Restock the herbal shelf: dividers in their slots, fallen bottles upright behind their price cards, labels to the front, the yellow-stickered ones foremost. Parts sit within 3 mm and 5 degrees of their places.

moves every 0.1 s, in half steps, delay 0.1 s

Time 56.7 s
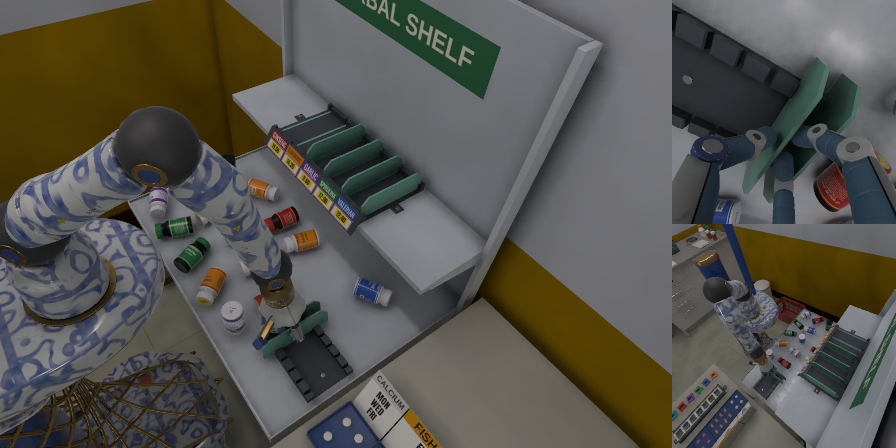C549 R486735374509599507441500581015t500485647i513507647m486508646e452597360

Rt500505500i495498500m504498500
Rt500503500i495498500m504498500
Rt500500499i495497500m504498500
Rt500499499i500499500m504497500
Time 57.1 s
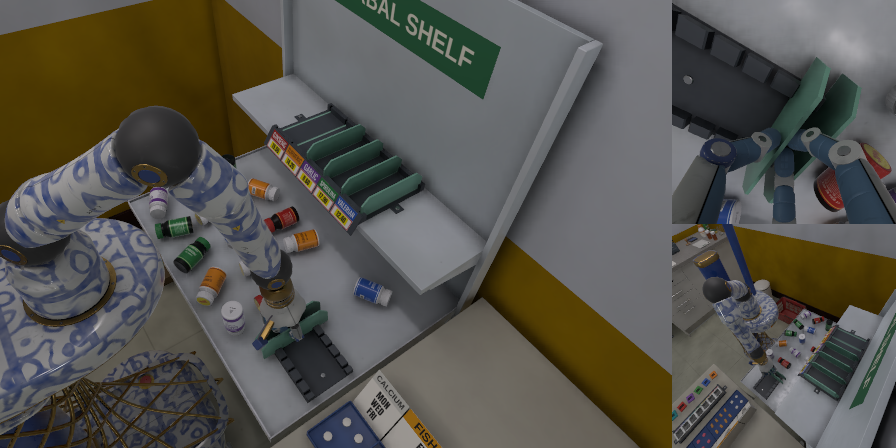C549 R486735374509599507441500581007t500488647i509506647m490506647e452597360

Rm505497499
Rm505497500
Rt500505498i493496497m505497497
Rt500511495i485492492m511493492
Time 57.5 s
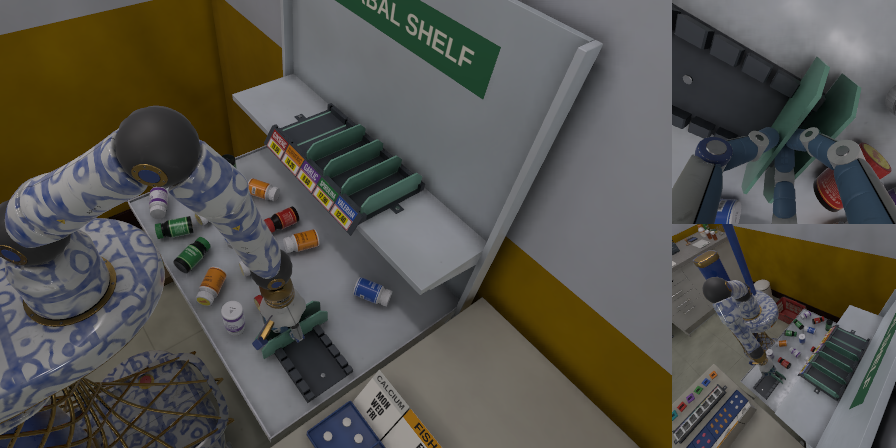C549 R486735374509599507441500581005t500486647i509505647m494504647e452597360

Rt500516492i479488486m517489486
Rt500516491i480488485m518489485
R500498500m518489486
R500486500
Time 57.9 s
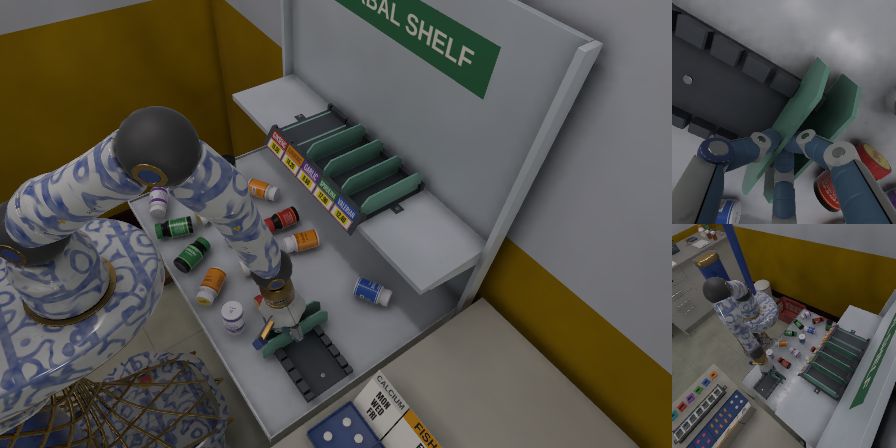C549 R486735374509599507441500581000t500488646i506503646m495503646e452597360

R500470500
R499442502
R498416506
R492398522501500498500
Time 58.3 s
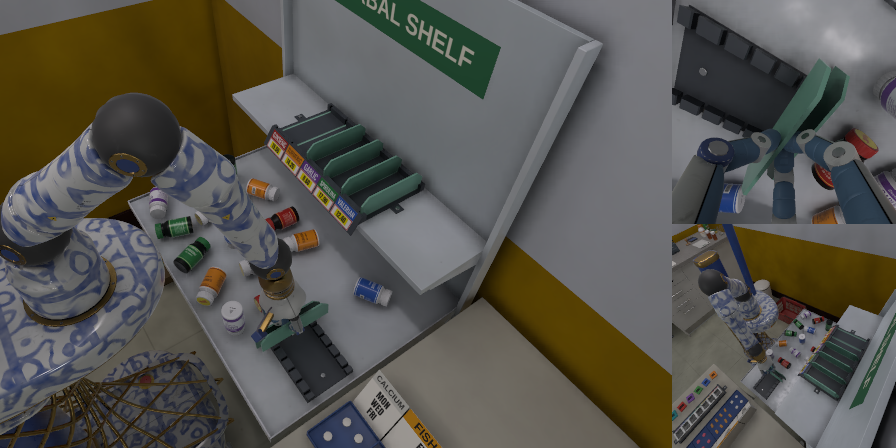C549 R486725374510599507441500581000t500489646i505503646m495503646e447592359

R487390541505500497500
R478396562507498498500
R475404578508496496500
R475410588508496496500
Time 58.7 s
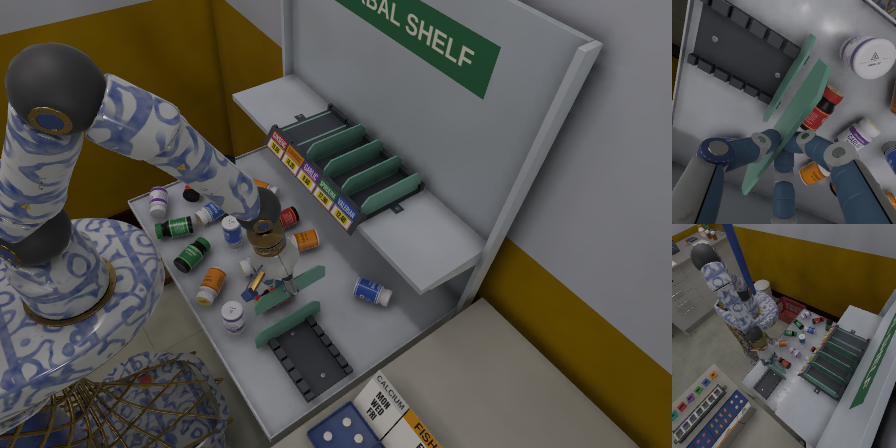C549 R483702385513599510441499580000t500489646i505503646m495503646e429578360

R474414592508498496500
R474420595508498496500
R476422599508496496500
R482424601507496498500
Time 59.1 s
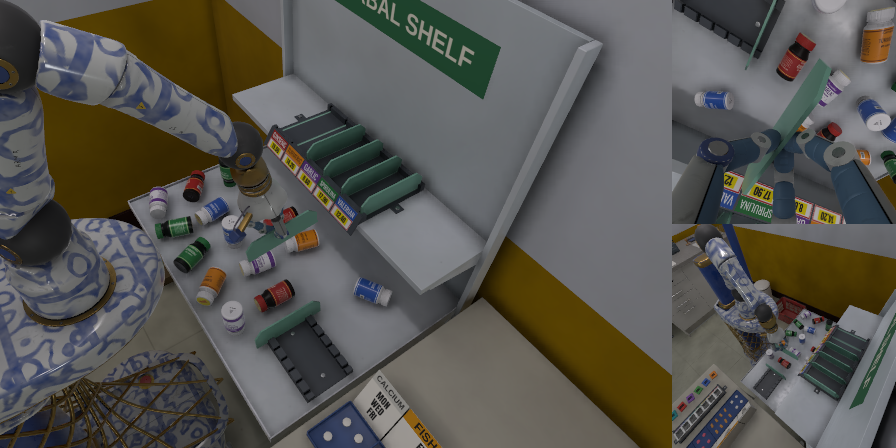C549 R478683405516597515439498579000t500489646i505503646m495503646e413570367

R488426606507498498500
R495434610
R503440611
R512450615
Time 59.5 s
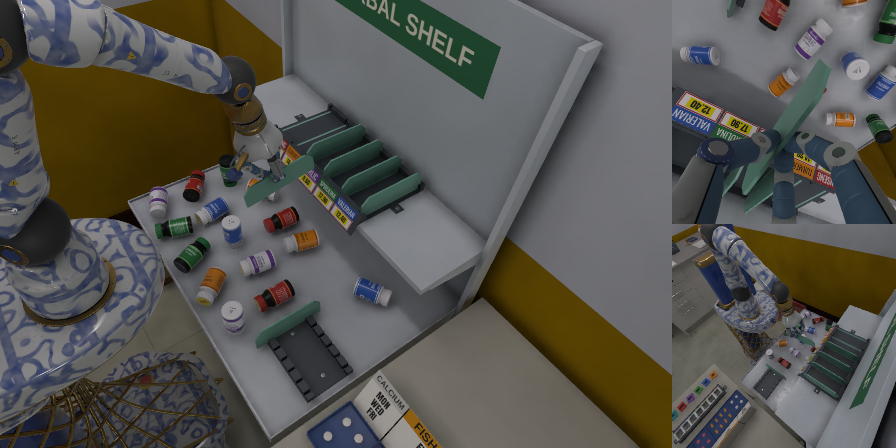C549 R476667429518597518438497579000t500489646i505503646m495503646e408568373

R522464619
R532482622497502503500
R539500623493502505500
R546516620492502506500
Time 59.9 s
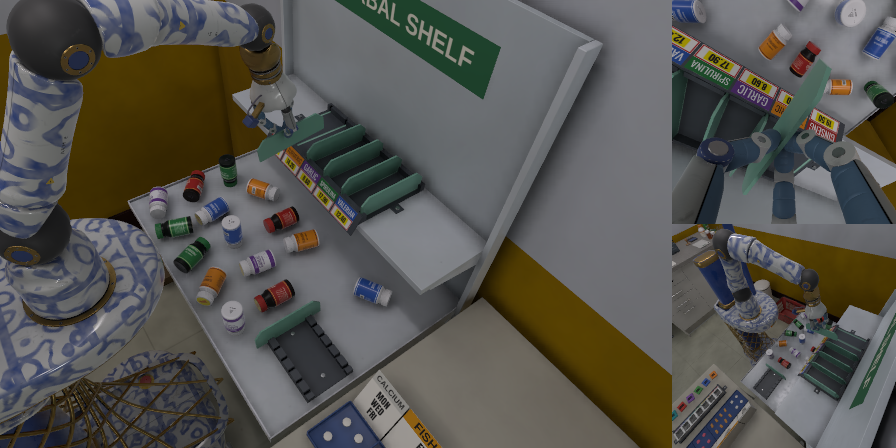C549 R482661455516597516439497579000t500489646i505503646m495503646e422574381

R551526611489504507500
R548532593491504505500
R540534571493502505500
R528528541
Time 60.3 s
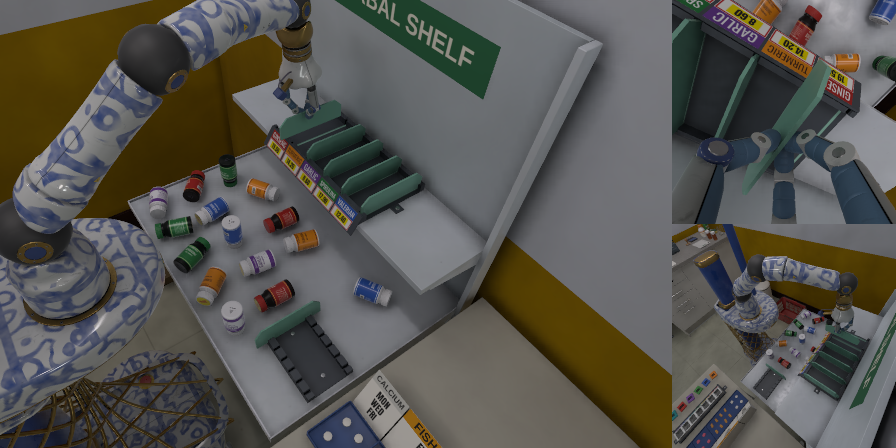C549 R493667478510599507441500581000t500489646i505503646m495503646e440594403

R520524519
R511510506
hold
hold
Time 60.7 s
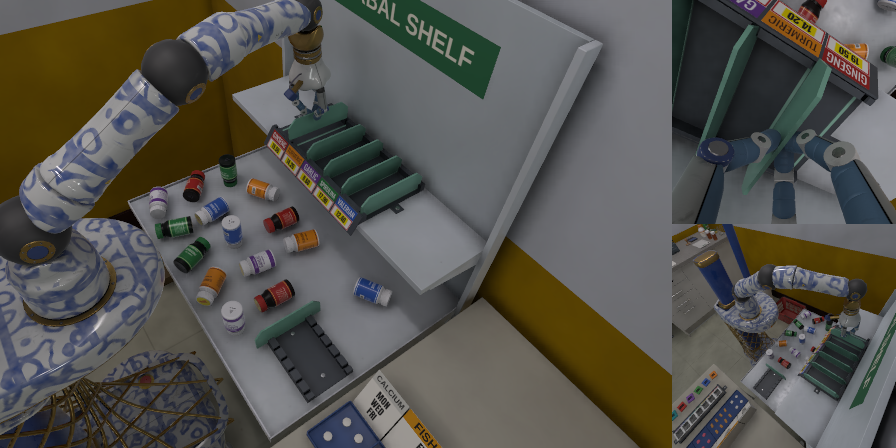C549 R496671482510599506441501581000t500489646i505503646m495503646e444603411

hold
hold
R500500500
R502502501501500498500
R505506504503500497500
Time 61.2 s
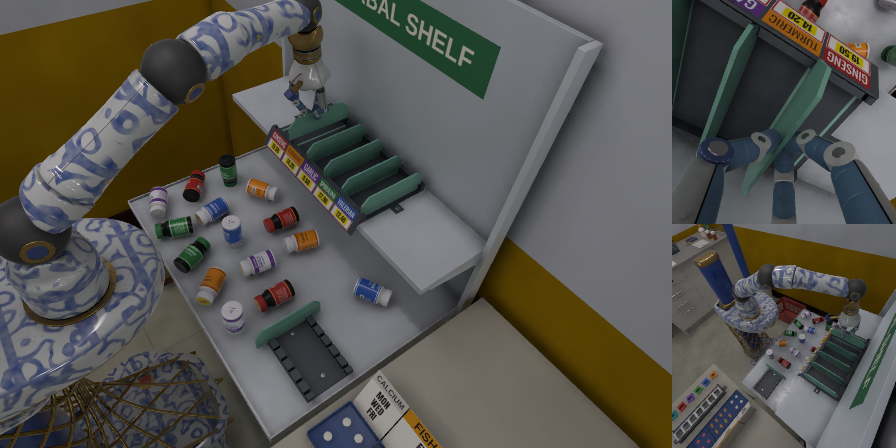C549 R496671482510599507441501581000t500489646i505503646m495503646e444603410

R506506505505500497500
R503508505
R502508501503500497500
R500508500
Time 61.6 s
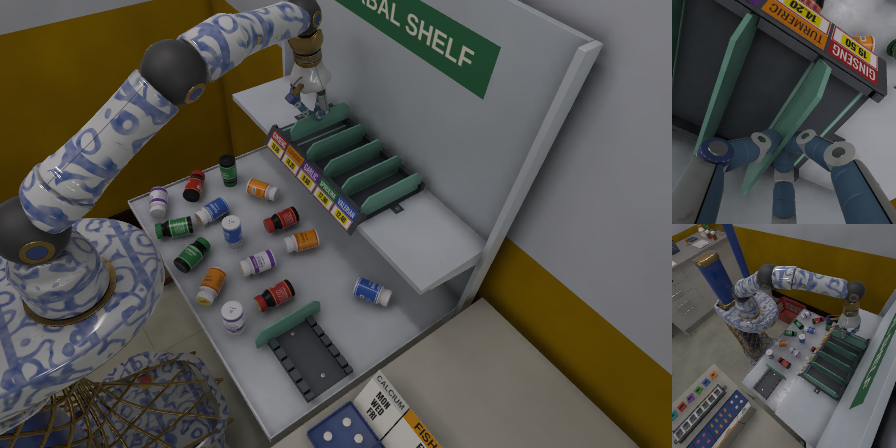C549 R497673483512599509441500581000t500489646i505503646m495503646e444603410

R497506497
R497508497
R497506497
R497506497
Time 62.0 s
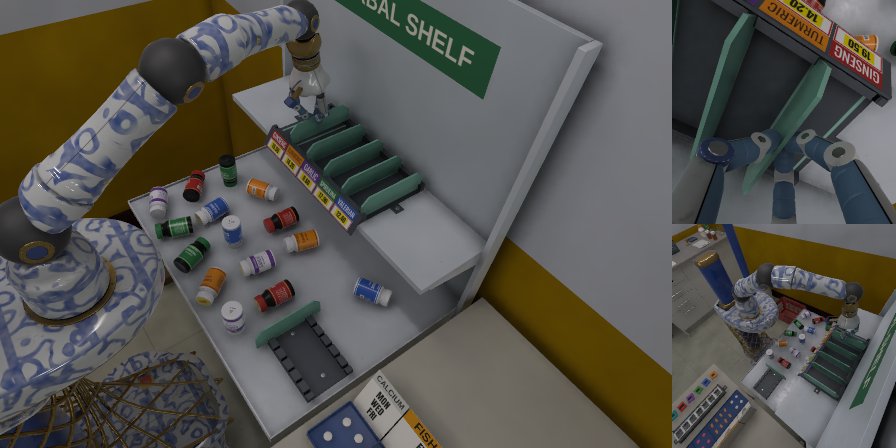C549 R497675483513599510441500581000t500489646i505503646m495503646e444602409

R498506499
R502508501499500502500
R503508503499500504500
R503510503499500504500
